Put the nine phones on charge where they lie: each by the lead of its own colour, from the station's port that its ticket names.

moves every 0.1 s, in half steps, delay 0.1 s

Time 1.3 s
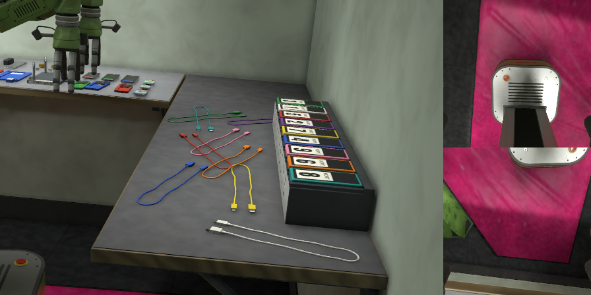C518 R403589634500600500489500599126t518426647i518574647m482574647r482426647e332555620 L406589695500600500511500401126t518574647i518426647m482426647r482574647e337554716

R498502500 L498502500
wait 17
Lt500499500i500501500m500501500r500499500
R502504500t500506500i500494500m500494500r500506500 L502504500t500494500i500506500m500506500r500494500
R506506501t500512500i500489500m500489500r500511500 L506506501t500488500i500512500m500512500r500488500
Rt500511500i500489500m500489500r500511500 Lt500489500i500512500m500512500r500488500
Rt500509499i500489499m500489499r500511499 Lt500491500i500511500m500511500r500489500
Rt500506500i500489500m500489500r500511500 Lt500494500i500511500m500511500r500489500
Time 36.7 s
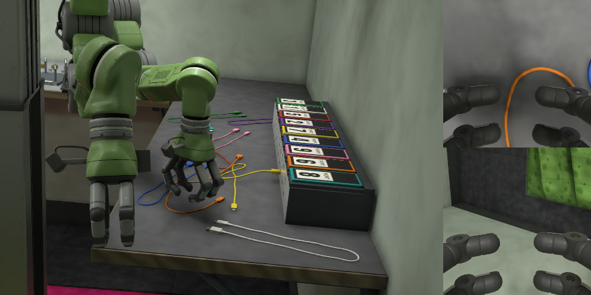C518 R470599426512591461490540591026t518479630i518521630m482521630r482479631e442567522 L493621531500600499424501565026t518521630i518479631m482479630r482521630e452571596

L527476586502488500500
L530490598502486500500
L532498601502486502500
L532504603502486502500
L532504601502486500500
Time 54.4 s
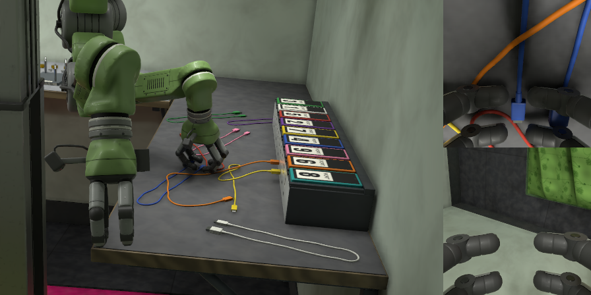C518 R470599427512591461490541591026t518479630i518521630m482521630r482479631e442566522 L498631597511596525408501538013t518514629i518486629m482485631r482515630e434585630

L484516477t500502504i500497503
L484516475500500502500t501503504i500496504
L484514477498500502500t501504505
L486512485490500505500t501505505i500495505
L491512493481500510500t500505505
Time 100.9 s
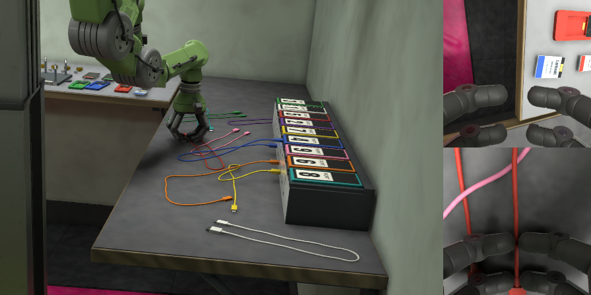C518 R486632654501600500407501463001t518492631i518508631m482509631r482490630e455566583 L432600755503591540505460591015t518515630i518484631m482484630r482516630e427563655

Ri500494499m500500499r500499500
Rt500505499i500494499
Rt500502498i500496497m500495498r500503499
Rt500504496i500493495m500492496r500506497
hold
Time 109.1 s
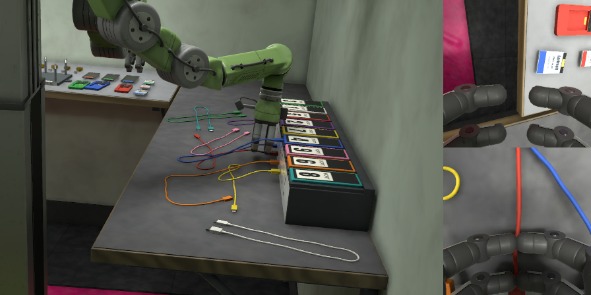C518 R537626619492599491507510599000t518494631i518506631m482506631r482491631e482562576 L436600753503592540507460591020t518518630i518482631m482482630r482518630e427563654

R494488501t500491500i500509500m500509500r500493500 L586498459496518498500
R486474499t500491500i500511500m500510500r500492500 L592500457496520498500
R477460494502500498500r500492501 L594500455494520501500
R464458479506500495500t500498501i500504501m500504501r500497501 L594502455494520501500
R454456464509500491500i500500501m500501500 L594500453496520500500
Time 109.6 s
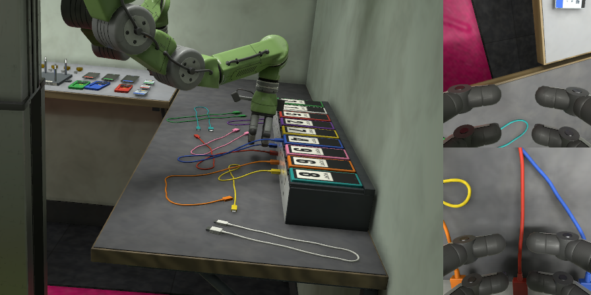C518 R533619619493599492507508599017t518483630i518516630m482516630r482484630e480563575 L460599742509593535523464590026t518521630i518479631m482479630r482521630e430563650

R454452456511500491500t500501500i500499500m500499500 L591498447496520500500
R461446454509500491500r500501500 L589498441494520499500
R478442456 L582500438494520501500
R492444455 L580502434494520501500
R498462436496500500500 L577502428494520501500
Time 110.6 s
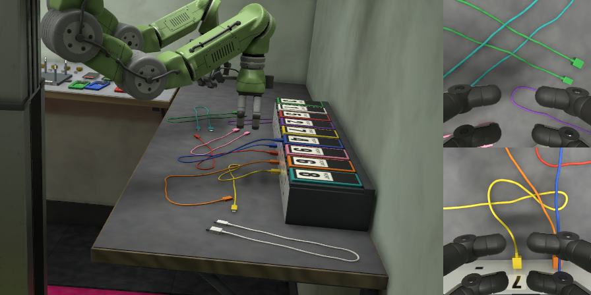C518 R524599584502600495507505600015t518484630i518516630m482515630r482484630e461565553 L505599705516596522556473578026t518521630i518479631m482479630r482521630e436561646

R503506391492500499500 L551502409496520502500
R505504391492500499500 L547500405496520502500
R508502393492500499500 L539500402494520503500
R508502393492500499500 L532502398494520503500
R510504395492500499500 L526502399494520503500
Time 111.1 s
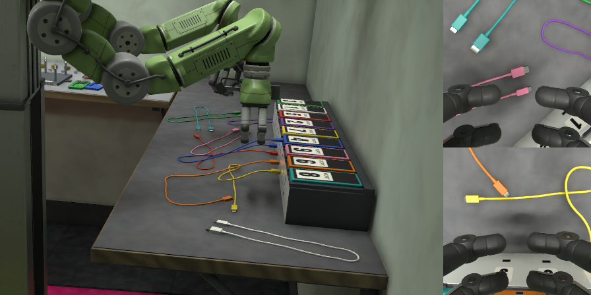C518 R526599555503599490507510599015t518484630i518516630m482515630r482484630e454565544 L518599679516597516570478568026t518521630i518479631m482479630r482521630e438560643

R510504395492500497500 L520500398494520503500
R508504395492500497500 L512500396496520502500
R506502395492500499500 L502502397496520502500
R502502393492500499500 L492502396494520505500
R496502394492500497500 L484502397496520504500
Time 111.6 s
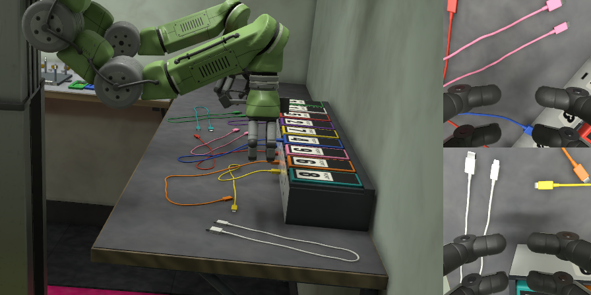C518 R528599526505599484508515599015t518484630i518516630m482515630r482484630e453566539 L521599650515598510582482554026t518521630i518479631m482479630r482521630e438560639

R492502394492500497500 L482500395496520504500
R486502395492500499500 L482502395496518504500
R482500397492500499500 L484502397496518504500
R476502400492500497500 L484502395494520505500
R470502400492500497500 L486500395496520504500
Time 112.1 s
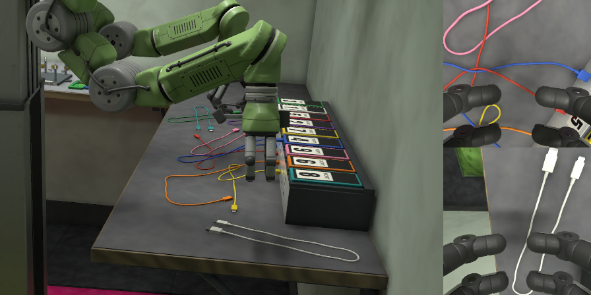C518 R525599497507597479508521598015t518484630i518516630m482515630r482484630e453568534 L517599621512599506591486538026t518521630i518479631m482479630r482521630e437560635

R464502401492500499500 L488502397496520504500
R458500404492500499500 L492502396496520504500
R453500406492500497500 L494502394497520506500
R449502411 L498502396497520506500
R443502413494502499500 L500500396496518504500
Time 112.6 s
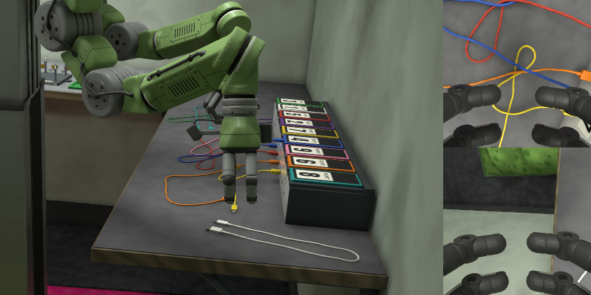C518 R514600470509596473508526596015t518484630i518516630m482515630r482484630e451569530 L514599592508600503598492520026t518521630i518479631m482479630r482521630e443559628

R440500418492502499500 L504500395496518504500
R434500420492500499500 L506500397496520504500
R428500425492500499500 L508500397498520504500
R423500429492500499500 L510502397498520504500
R421500433492500499500 L512504402498518504500
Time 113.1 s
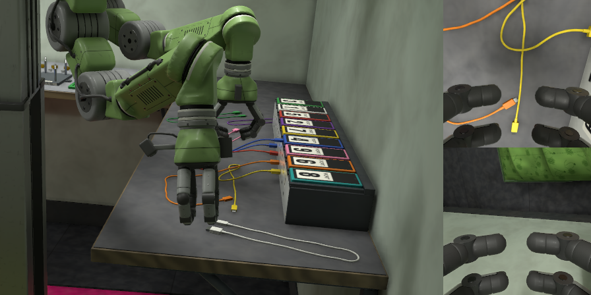C518 R497599448510594468509532594015t518484630i518516630m482515630r482484630e448570526 L515599563503600501600497502026t518521630i518479631m482479630r482521630e455555613

R419500436494502499500e493504493 L513512412496516504500e539466442
R417500436494502499500 L512532435496512502500
R420500440494500499500 L508554461498508500500
R433500450494500499500 L505574485
R450500465494502499500 L502580500
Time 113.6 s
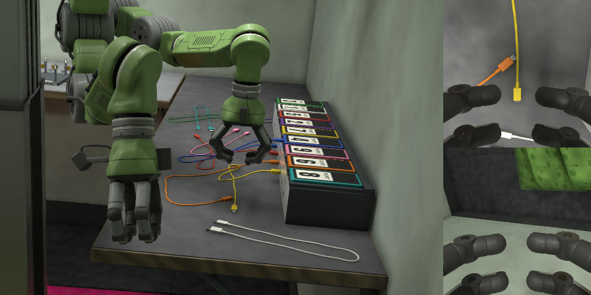C518 R475599430512592463510536593015t518484630i518516630m482515630r482484630e444571521 L518608544500600501600501490026t518521630i518479631m482479630r482521630e464550599

R472500483 L500572504
L501556506
R498500500 L500532504
hold
hold
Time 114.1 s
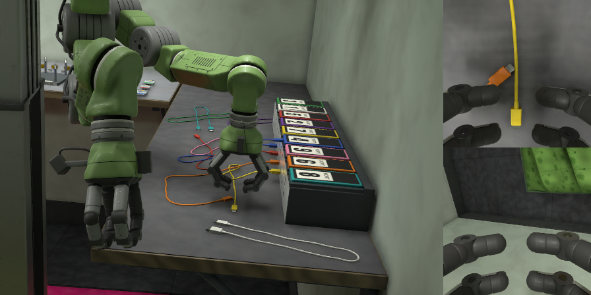C518 R471599426512591461510538592015t518484630i518516630m482515630r482484630e443571520 L518622544500600501600500490026t518521630i518479631m482479630r482521630e464556599

hold
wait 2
R498498504 L498502504
R499498506
L498500504
hold
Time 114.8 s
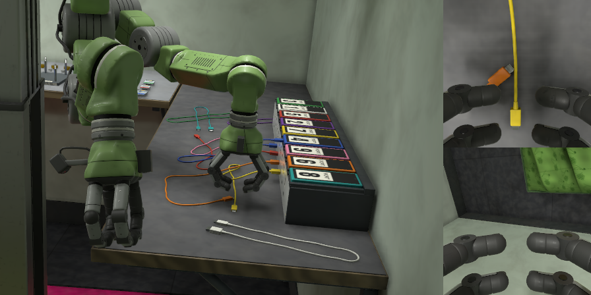C518 R471599426512591461510538592015t518484630i518516630m482515630r482484630e443571520 L518622544500600500600500490026t518521630i518479631m482479630r482521630e464556599

hold
Re503510492 L497510492e503508492
L496518482
L493522475500498500500
R498500500 L495522470
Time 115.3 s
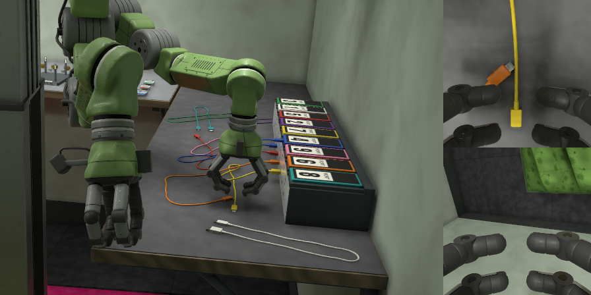C518 R471599427512591461510538592015t518484630i518516630m482515630r482484630e443573519 L518624543500600501600500491026t518521630i518479631m482479630r482521630e464558598

L494528477500498500500
L496526482
L497522494
L498518504
L499510512
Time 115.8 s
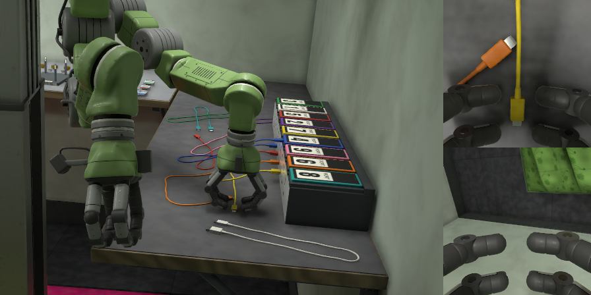C518 R471599426512591461510538592015t518484630i518516630m482515630r482484630e443573519 L517631537500600501600500492026t518521630i518479631m482479630r482521630e466556593

L500504520
L500502524
L501502526
L499502526
L499502526
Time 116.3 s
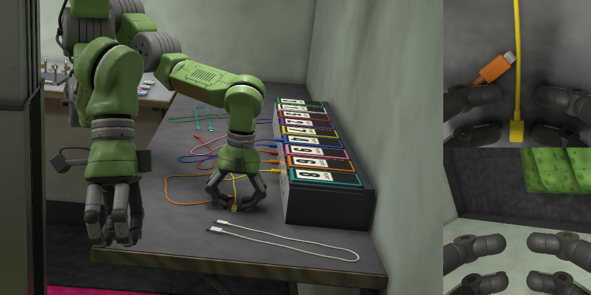C518 R471599426512591461510538592015t518484630i518516630m482515630r482484630e443573519 L518632542500600500600500492026t518521630i518479631m482479630r482521630e465559597

L500502522
L501502514
hold
L498504500
Li500499500
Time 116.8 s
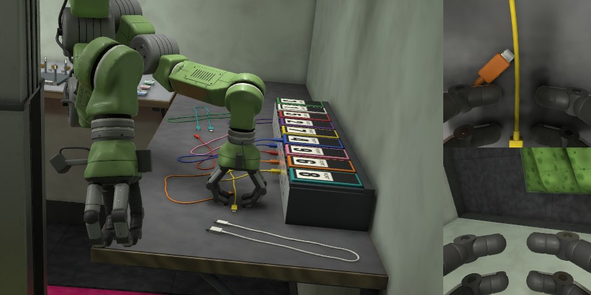C518 R471599426512591461510538592015t518484630i518516630m482515630r482484630e443573519 L518632546500600500600500492026t518521630i518480631m482479630r482521630e464561600

hold
hold
Lt500495501i500504501m500504501r500496501
hold
Lt500495500i500505500m500505500r500495500
Lt500497500i500505500m500505500r500495500
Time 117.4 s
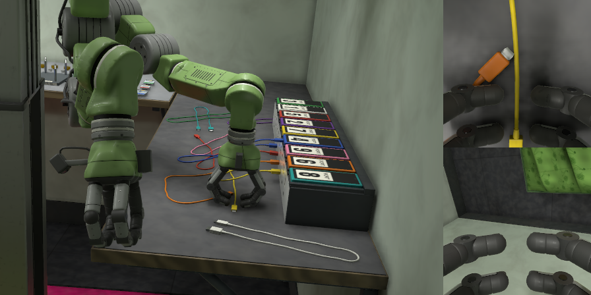C518 R471599426512591461510538592015t518484630i518516630m482515630r482484630e443573519 L518632546500600500600500492019t518517631i518482631m482482631r482518631e464561600

Lt500497500i500505500m500505500r500495500
Li500505500m500505500r500495500
Lt500497500i500505500m500505500r500495500
Lt500496500i500505500m500505500r500495500
Li500505500m500505500r500495500
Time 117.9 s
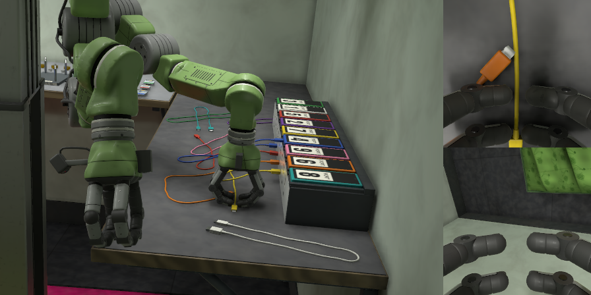C518 R471599426512591461510538592015t518484630i518516630m482515630r482484630e443573519 L518632546500600501600500492009t518513631i518489631m482489630r482511630e464561600

Lt500496500i500505500m500505500r500495500
Lt500496500i500505500m500505500r500495500
Lt500496500i500505500m500499500r500501500
Lt500496500i500505500m500499500r500501500
Lt500495499i500506499
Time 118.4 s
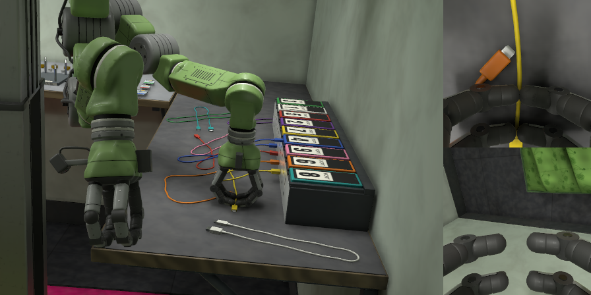C518 R471599426512591461510538592015t518484630i518516630m482515630r482484630e443573519 L518632546500600500600500492000t518508631i518494631m482492631r482508631e464561600

Lt500499499i500502499m500502499r500498499
Lt500496496i500507495m500507496r500493496
Lt500495496i500509494m500508496r500491496
Lt500495497i500507496m500506497r500494497
Lr500494497
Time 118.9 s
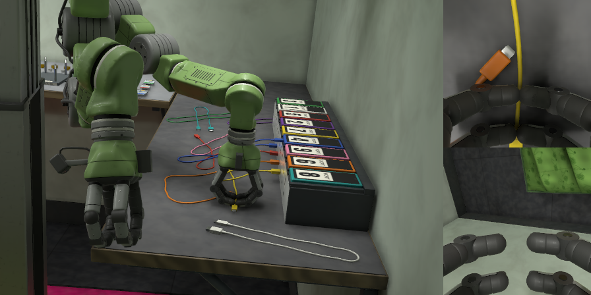C518 R471599426512591461510538592015t518484630i518516630m482515630r482484630e443573519 L518632546500600501600500492000t518508631i518494631m482492630r482508630e464561600

Li500508496m500507497r500493497
L496500502t500494497i500509495m500508496r500492496
L496492502t500493496i500510494m500509495r500492495
L498486500r500491495
L500480500t500493495i500511493m500510494r500490494
L498478500t500492495i500512493
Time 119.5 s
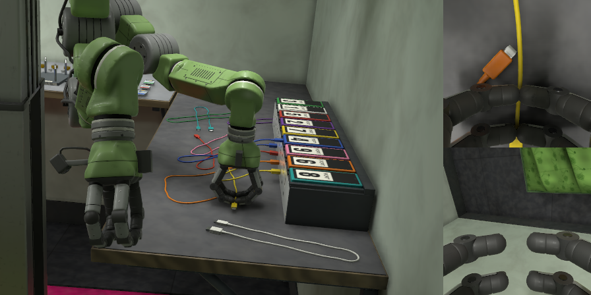C518 R471599426512591461510538592015t518484630i518516630m482515630r482484630e443573519 L518630546500600501600500492000t518508631i518494631m482492631r482508631e463560600

L498476502i500513492m500511493r500489493
L498484502t500491494i500513491m500512492r500488492
L498494502i500514491m500513492r500487492
hold
hold
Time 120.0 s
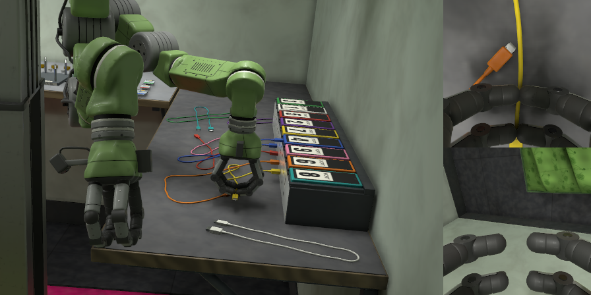C518 R471599426512591461510538592015t518484630i518516630m482515630r482484630e443573519 L518625546500600500600500492000t518508631i518495631m482492631r482508631e463559600

L498478504500488500500t500489492i500516488m500515490r500485490
L499450510500474500500i500517488m500516490r500484490
L500428516502462500500t500488492i500518487m500517489r500484489
L500416522502456500500t500488491r500483488
L501416532502452500500t500487491i500519486m500518488r500482488
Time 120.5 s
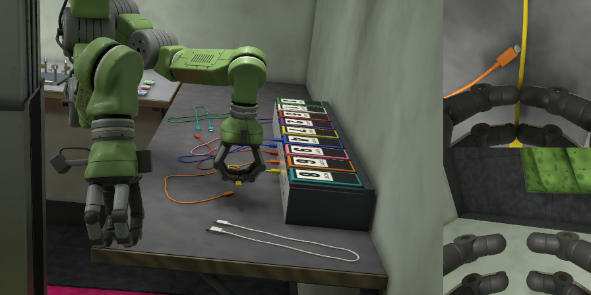C518 R471599426512591461510538592015t518484630i518516630m482515630r482484630e443573519 L518616548500600501600500509000t518508631i518495631m482492631r482508631e463557601

L503430546502448502500i500520485m500519487r500481487
L506454566504448504500t500486490r500481486
L508476586504448504500i500521484m500520486r500480486
L510492598502450502500t500485489i500522483m500521485r500479485
L510500604502448502500i500523482
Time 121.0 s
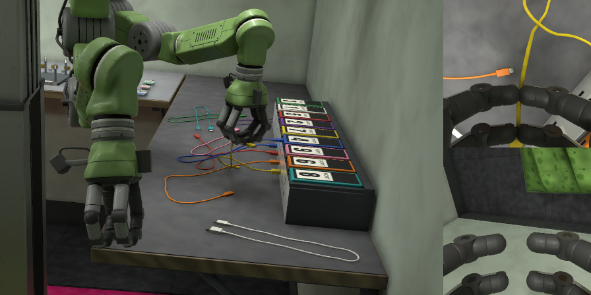C518 R471599426512591461510538592015t518484630i518516630m482515630r482484630e443573519 L520600562499600502584500554000t518507631i518495631m482492631r482508631e462554608

L508502606502448502500m500522484r500478484
L508504606504448504500t500484488i500524481m500523483r500477483
Re502500498 L510504605504448504500t500484487i500524480m500523482r500477482e490492543
Re502502498 L510506604502448502500t500483487i500525480m500524482r500476482e488488541
L510510604502450502500i500526479m500525481r500475481
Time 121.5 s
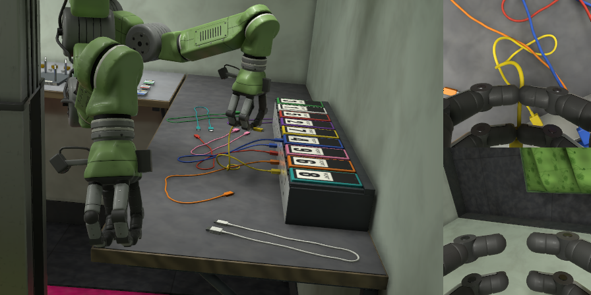C518 R471599427512591461510538592015t518484630i518516630m482515630r482484630e443573519 L523599590496600502550500587000t518507631i518495631m482492630r482508630e458557622

L510516602502452502500t500482486i500526478m500525480r500475480
L513526591502458502500i500527477m500526479r500474479
L516534577502466502500t500481485i500527476
L521534554500478502500i500528476m500527478r500473478
L525530534500490500500t500481484i500528475m500528477r500473477
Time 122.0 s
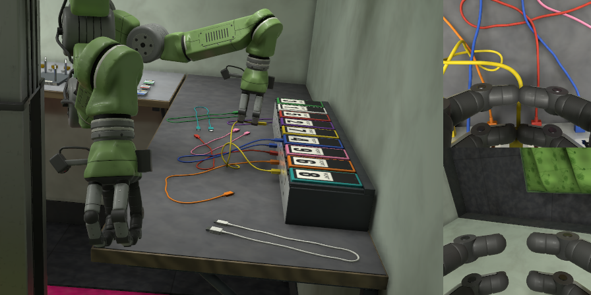C518 R471599427512591461510538592015t518484630i518516630m482515630r482484630e443573519 L527604615493600500510500599000t518507631i518495631m482492630r482507631e457559631

L524522518t500480484i500529474r500472477
L517512508t500480483i500530473m500529476r500471476
L508504503m500529475r500471475
L500502502t500479482i500531472m500530474r500470474
hold
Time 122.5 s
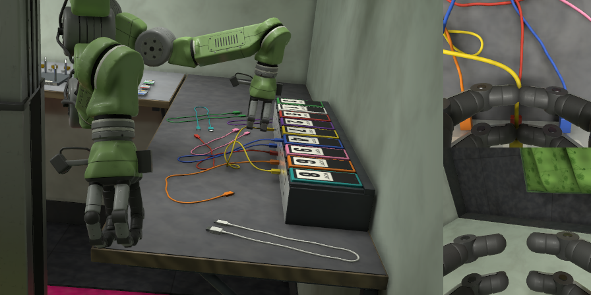C518 R471599426512591461510538592015t518484630i518516630m482515630r482484630e443573519 L532609620493600500506500600000t518507631i518495631m482492631r482507631e462561632

hold
hold
hold
hold
Lt501479482
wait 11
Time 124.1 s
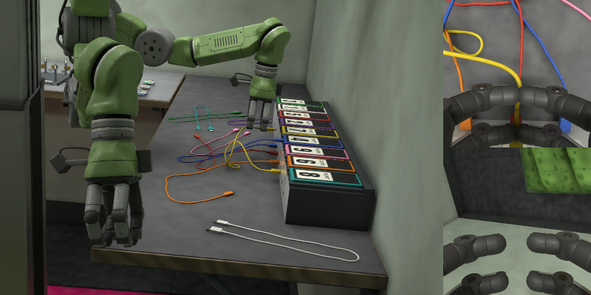C518 R471599426512591461510538592015t518484630i518516630m482515630r482484630e443573519 L532609620493600500506500600000t518507631i518495631m482492631r482507631e462561632

hold
hold
hold
hold
Li500530471
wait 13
L504502502500500502500
L510502501502500504500
L514502499
L512504499500500502500
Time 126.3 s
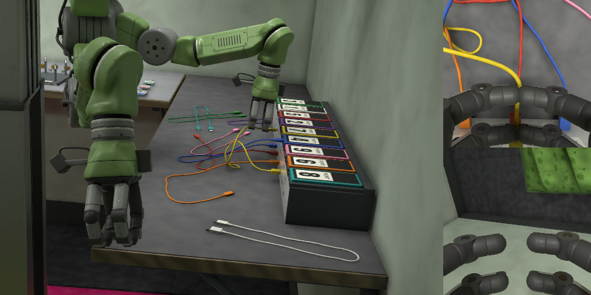C518 R471599426512591461510538592015t518484630i518516630m482515630r482484630e443573519 L534609619491600501506499600000t518507631i518495631m482492631r482507631e464560631

L508502501
L506500501
L506502501
L508500501
L512500501
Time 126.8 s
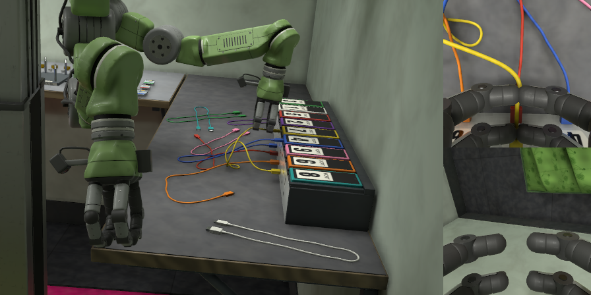C518 R471599426512591461510538592015t518484630i518516630m482515630r482484630e443573519 L537609619490600501506499600000t518507631i518495631m482492631r482507631e467559631

L516500500
L518500500
L518500502
L512500503
L510500503
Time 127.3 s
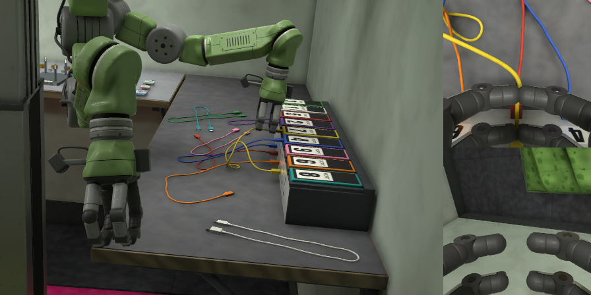C518 R470599427512591461510538592015t518484630i518516630m482515630r482484630e443573519 L538609619490600501505500600000t518507631i518495631m482493631r482507631e470559630

L502500502
L494500503
L492500503
hold
hold
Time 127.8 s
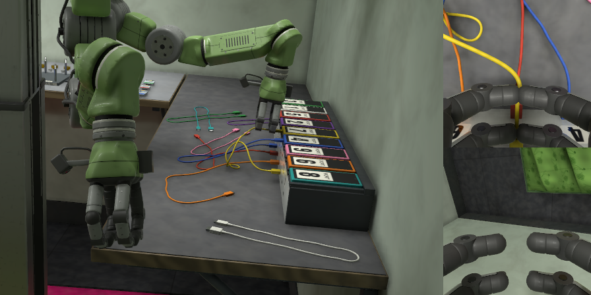C518 R471599426512591461510538592015t518484630i518516630m482515630r482484630e443573519 L538609619491600501506499600000t518507631i518495631m482493631r482507631e468559631

hold
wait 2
Lt500481484i500528475m500527477r500473477
Lt500492492i500514487m500515488r500485488
Lt500504498i500496497m500498498r500501498
Lt500509500i500489499m500492500r500508500
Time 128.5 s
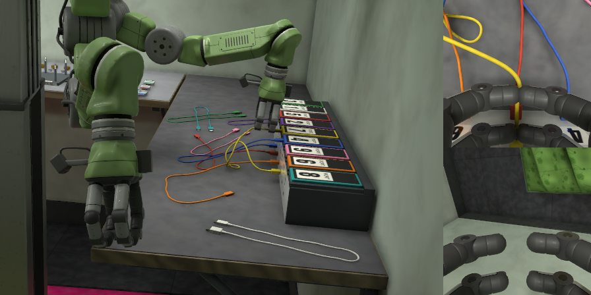C518 R471599426512591461510538592015t518484630i518516630m482515630r482484630e443573519 L538609619490600501506499600000t518507631i518495631m482493631r482507631e468559631

Lt500509500i500488500m500491500r500509500
Lm500492501
Lt500502500i500497500m500497500r500503500
hold
L498500500i500501500
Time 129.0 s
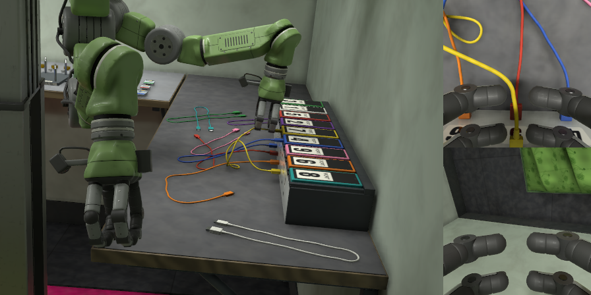C518 R471599426512591461510538592015t518484630i518516630m482515630r482484630e443573519 L537609619491600501506499600017t518516630i518484630m482484630r482516630e468559631

L498496500t500499500
L492484503
L486470505500498500500
L480464518500490500500
L474466539500480498500
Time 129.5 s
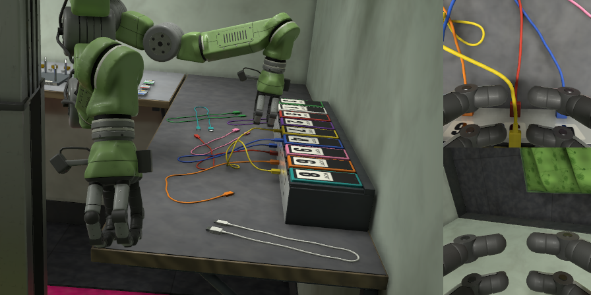C518 R471599426512591461510538592015t518484630i518516630m482515630r482484630e443573519 L536604620491600501504499600015t518515630i518484630m482484630r482516630e467557631

L468476563500468498500
L470490583500458496500
L471498597500450496500
L472502601502446498500
L474504601502446498500
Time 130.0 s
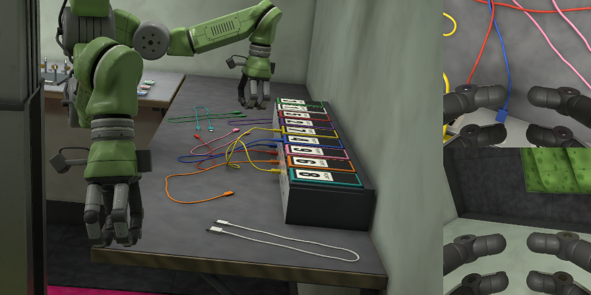C518 R471599427512591461510538592015t518484630i518516630m482515630r482484630e443573519 L528599640495600498468500595015t518515630i518484630m482484630r482516630e458558638

L474504601504446496500
L474504599504448496500
L474504599504448498500
L477518589504452498500
L479538572504462498500
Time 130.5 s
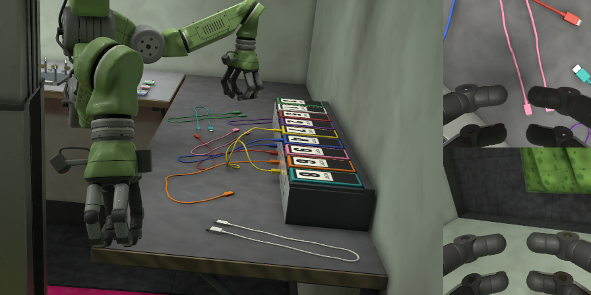C518 R471599426512591461510538592015t518484630i518516630m482515630r482484630e443573519 L522600667499600498426501567015t518515630i518484630m482484630r482516630e453562645

L485562554504472500500
L491582535502482500500
L494584521502488498500
L495572515502492498500
L497548508
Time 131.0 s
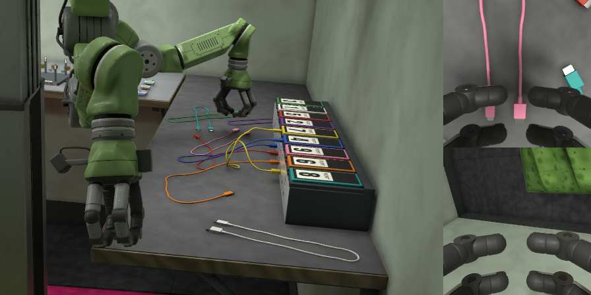C518 R471599427512591461510538592015t518484630i518516630m482515630r482484630e443573519 L519618678500600500413500550015t518515630i518484630m482484630r482516630e451573648

L496522502
hold
L498500500
hold
L498508500
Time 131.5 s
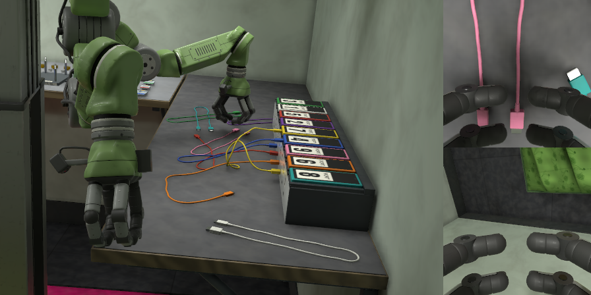C518 R471599427512591461510538592015t518484630i518516630m482515630r482484630e443573519 L519622679500600500413500549015t518515630i518484630m482484630r482516630e450575648

L496520500
L496530500
L496534500
L496532498
L496526498
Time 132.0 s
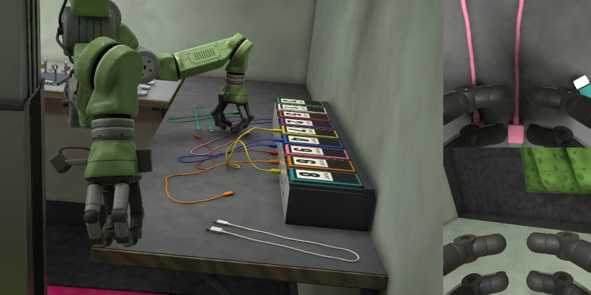C518 R471599427512591461510538592015t518484630i518516630m482515630r482484630e443573519 L518629679500600500413500550015t518515630i518484630m482484630r482516630e449577648

L498520500
L498514500500502500500
L498508500
L498504502500500500500
hold
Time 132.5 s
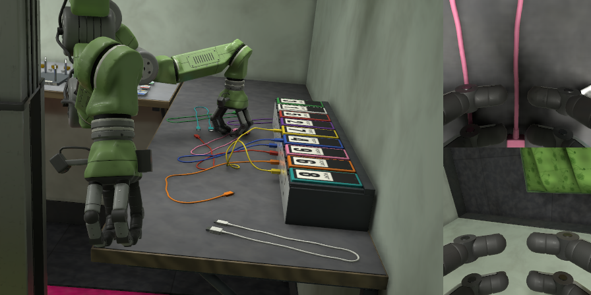C518 R471599427512591461510538592015t518484630i518516630m482515630r482484630e443573519 L518632678500600500414500550015t518515630i518484630m482484630r482516630e448578647

Lm500501501r500500501
hold
Lt500496500i500505500m500505500r500496500
Lm500505500r500495500
Lt500496500m500505500r500495500
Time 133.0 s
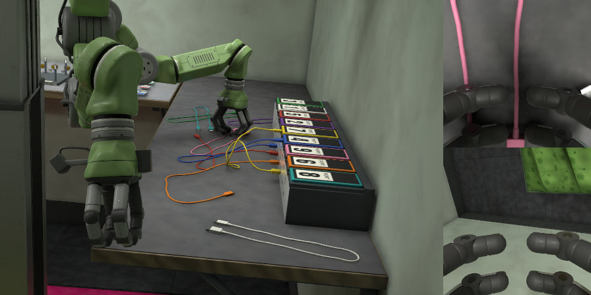C518 R471599426512591461510538592015t518484630i518516630m482515630r482484630e443573519 L518632679500600500413500550011t518513630i518486630m482486630r482514630e448578647

Lt500497500i500505500m500505500r500495500
Lt500497500i500505500m500505500r500495500
Lt500497500m500505500r500495500
Lt500496500i500505500m500502500r500498500
Lt500496500i500505500m500499500r500501500
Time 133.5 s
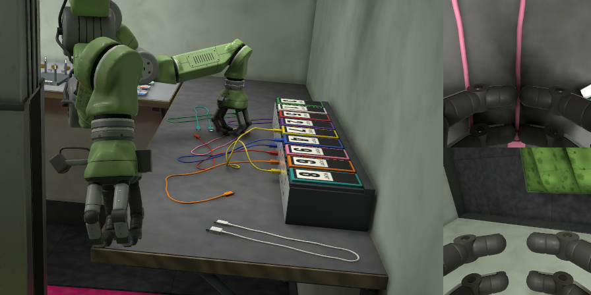C518 R471599426512591461510538592015t518484630i518516630m482515630r482484630e443573519 L518632679500600500413500550000t518508630i518493630m482492631r482509631e448578647

Lt500496500i500505500
Lt500500499i500501500m500501500r500499500
Lt500497497i500505496m500506497r500494497
L498504500t500496496i500507495m500508496r500492496
L498500500t500496498i500506497m500506497r500494497
